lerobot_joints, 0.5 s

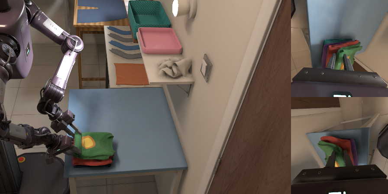R joints 40 84 -116 123 29 -26 -7, 326 -284 96, 63 17 -75, -77 15 -62, 24. L joints 57 -12 -114 87 -59 -72 94, 326 -164 96, 63 -18 -75, 77 13 62, 24. Torso joints 828. Base. Camera 406 -1225 1203, 17 76 -63, 99 -15 9
{"right_j1.pos": 39.7, "right_j2.pos": 84.1, "right_j3.pos": -115.7, "right_j4.pos": 123.3, "right_j5.pos": 29.3, "right_j6.pos": -26.0, "right_j7.pos": -7.0, "right_grip.pos": 22, "left_j1.pos": 57.2, "left_j2.pos": -12.0, "left_j3.pos": -114.2, "left_j4.pos": 86.5, "left_j5.pos": -59.4, "left_j6.pos": -71.7, "left_j7.pos": 94.3, "left_grip.pos": 21, "t1.pos": 828.3, "forward.pos": 0.0, "left.pos": 0.0, "turn_left.pos": 0.0}

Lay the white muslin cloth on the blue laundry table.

{"right_j1.pos": 41.0, "right_j2.pos": 91.6, "right_j3.pos": -113.9, "right_j4.pos": 128.9, "right_j5.pos": 16.6, "right_j6.pos": -25.4, "right_j7.pos": -3.3, "right_grip.pos": 25, "left_j1.pos": 52.9, "left_j2.pos": -8.2, "left_j3.pos": -106.9, "left_j4.pos": 91.9, "left_j5.pos": -67.5, "left_j6.pos": -70.3, "left_j7.pos": 94.7, "left_grip.pos": 24, "t1.pos": 828.4, "forward.pos": 0.0, "left.pos": 0.0, "turn_left.pos": 0.0}
